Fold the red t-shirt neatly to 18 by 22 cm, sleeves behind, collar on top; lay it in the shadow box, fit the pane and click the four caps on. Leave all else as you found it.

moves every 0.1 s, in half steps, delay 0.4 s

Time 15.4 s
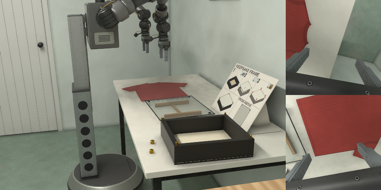C517 R536598779500600500479500598110e533483736 L506601883500600500479500598110e466490906

hold
hold
R500502500 L500502500 B500500500
R500512500e500512500 L500512500e500512500
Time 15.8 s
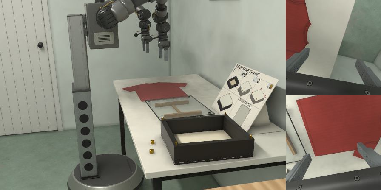C517 R536598779500600500479500598110e533483735 L507601883500600500479500598110e467490906

R500528500e500528500 L501526498e500528500
R500544500e500544500 L500544500e500544500
R500556500e501554503 L500556500e502552501
R500558500e503556503 L500560500e504554500
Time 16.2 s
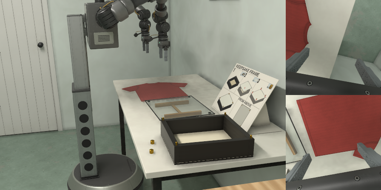C517 R536598779500600500479500598110e533483735 L506601883500600500479500598110e467490906

R500554500e502552501 L500552500e502550501
R500546500e500546500 L500546500e500548500
R499544497e500546500 L498544499e497546501
R498542499e500544500 L498544499e500544500
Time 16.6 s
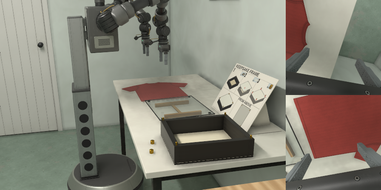C517 R536606779500600500479500598110e533490736 L507608883500600500479500598110e467497906

R500538500e499540497 L500536500e498540499
R500524500e497526497 L500522500e494528500
hold
hold
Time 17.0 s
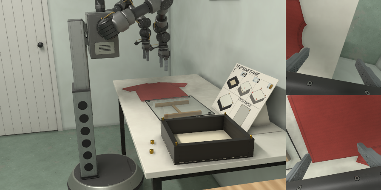C517 R536616779500600500479500598110e533500736 L507618883500600500479500598110e468507906

hold
R500500500
hold
hold
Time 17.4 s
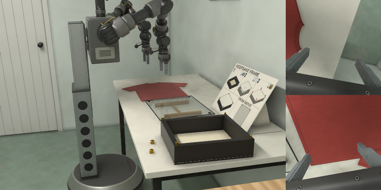C517 R536621779500600500479500598110e533505735 L507623883500600500479500598110e467512906

L499500502
L497496507
L496494516501500498500
L497490525499500497500
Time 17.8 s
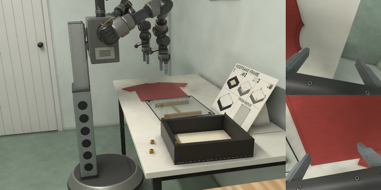C517 R536621779500600500479500598110e533505735 L507623883500600500479500598110e467512906

L494488534499498497500e468494511
L491486540498498495500e461492513
L486484544498500495500e451492516
L483484549496500494500e444496519
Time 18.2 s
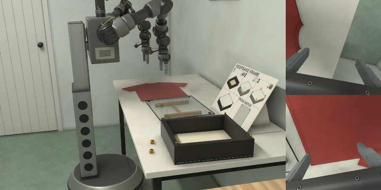C517 R536621779500600500479500598110e533505735 L506622885501600500479500598110e464512907

L480484552496500494500e436504523
L477486555495500492500e432506521
L473490554493502491500e426510521
L472494551491502490500e426520521
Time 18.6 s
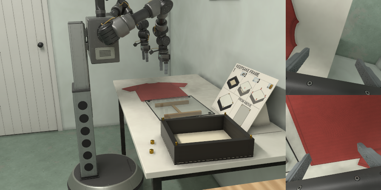C517 R536621779500600500479500598110e533505735 L504620892504600498479502598110e455511910

L470498544490504488500e419528521
L470504540487506484500e418536520
L471514532485508484500
L475522521481510482500
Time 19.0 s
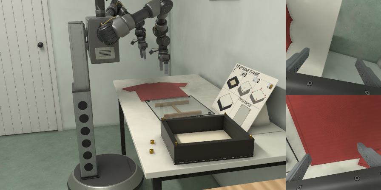C517 R536621779500600500479500598110e533505735 L500617902508599495479507598110e445512914

L482530508480514480500
L491538495479518477500
L501542481480522473500e452586508
L513548466479524471500e463602503
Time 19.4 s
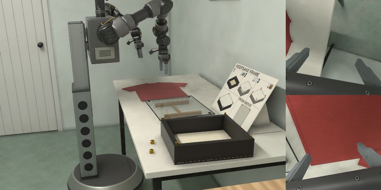C517 R536621779500600500479500598110e533505735 L495618910517597485484517597110e429518918

L528548449476528467500
Re500502500 L542550435477532466500e496614499
L556544421478536462500e515608493
L572536405480540456500e536604490
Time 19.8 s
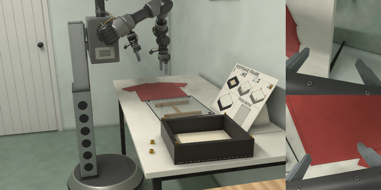C517 R536621779500600500479500598110e533505735 L493626909531589467502534594110e415538920

L582530390481542454500e552604486
L591516383484544451500e569596481
L598504372488548448500e588586476
L600492365490550447500e603572471
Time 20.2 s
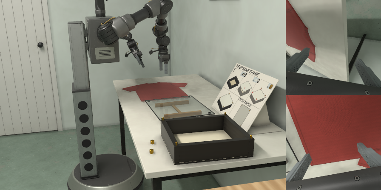C517 R536621779500600500479500598110e533505735 L500634898540576449527543586110e415555920

L601478357493552446500e617556467
L597466357495552445500e623540463
L591456357498552444500e629522459
L584454358500552444500e631504453
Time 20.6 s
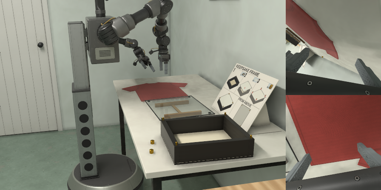C517 R536621779500600500479500598110e533505735 L516638876543556429563537568110e428574916

L576456362504550450500e638490447
L567468367509548460500e639476439
L557492376517542477500e638466428
L550520391528536494500e636456417
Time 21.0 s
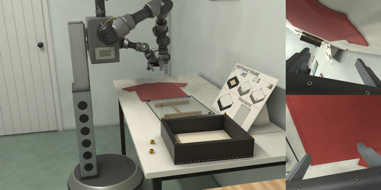C517 R536621779500600500479500598110e533505735 L537631845530537412594506534110e458583907

L540546417537526510500e623452412
L534564444548514520500e611450410
L530572473555504525500e592450411
L529570496561496525500e583448410
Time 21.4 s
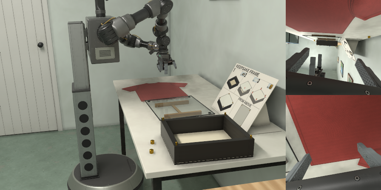C517 R536621779500600500479500598110e533505735 L549627823512537408598483506110e479579898

L532560518562492523500e571448409
L535542532562488517500e560450414
L539526543560486510500e552452419
L542512548558486505500e541454421
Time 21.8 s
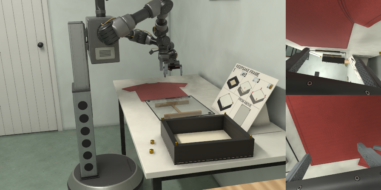C517 R536621779500600500479500598110e533505735 L557639810495565424599497490110e504567876

L543498550553486501500e537456426
L544486549548486499500
L541478545542486497500
L536474541538486495500
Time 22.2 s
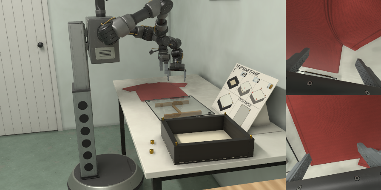C517 R536621779500600500479500598110e533505735 L564647817491589455600509499110e514558860

L530474535531490492500
L526476527524492492500
L520480520519494494500
L513486511511496498500
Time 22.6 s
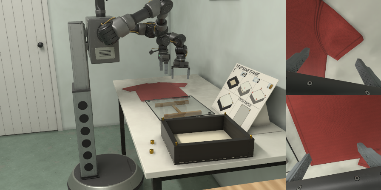C517 R536621779500600500479500598110e533505735 L572644826495598483599507511110e519551848

L506492507507498498500
hold
hold
hold
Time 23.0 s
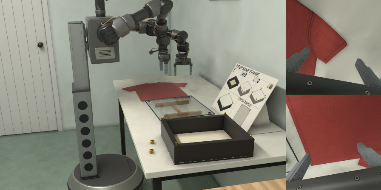C517 R536621779500600500479500598110e533505735 L576640830499600497599501517110e520549844

hold
R509500493500506500497 L500502500500500500496
R518500486500512500494 L500504500500500500490
R526500482500518500500 L500506500
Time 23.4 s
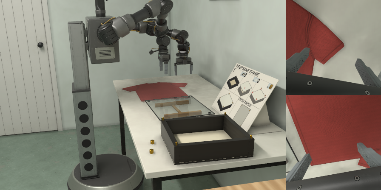C517 R536621779500600500479500598110e533505735 L577639831500600500598500518110e520548842

R527502480500520500495 L500508500500500500493
R530502477500522500500 L500508500
R533502476500524500495 L500508500500500500492
R535502475500526500500e518516468 L500508500
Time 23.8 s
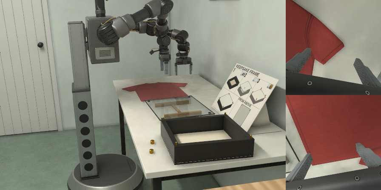C517 R538621777500600500484500599104e534506733 L577640831500600500598500518100e520549842

R538504474500528500494e523524462 L500510500500500500491
R538506474500530500500e522526464 L499512502
R537508476500530500494 L502512501500500500491
R535508475500532500500e517522466 L502512501
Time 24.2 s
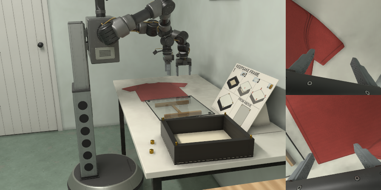C517 R543621774500600500497500600094e536507729 L577641831500600500598500518085e520550842

R535510475501534498494e520532463 L500512500498500499490
R536512473501534498500e519534467 L500512500
R535514475500534500493 L500512500500500500489
R533516476500536500500e514530475 L500514500
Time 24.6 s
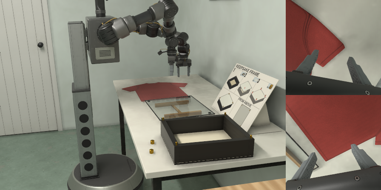C517 R550622769500600500516500599082e540511723 L577643832500600500598500518067e520551841

R532518478500536500494e515538471 L499514502500500500490
R529520479500536500500e514538475 L499514502
R527520480500536500493e510532485 L500514500500500500494
R523520483500536500500 L500512500
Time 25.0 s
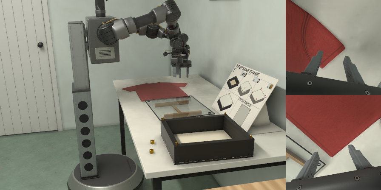C517 R557625764500600500538500593069e543516716 L578645832500600500598500518046e520553840

R523524483498538499494 L500512500
R520526486498536499500 L500512500
R517528489501536498494 L500514500
R514528490501534498500 L500514500
